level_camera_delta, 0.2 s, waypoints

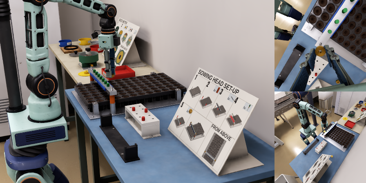R -143 562 1853, 0 100 0, 35 0 94, 30. Base. Camera 1656, -1 34 94, 100 4 0

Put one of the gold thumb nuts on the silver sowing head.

R499519500500501500470 B500501500
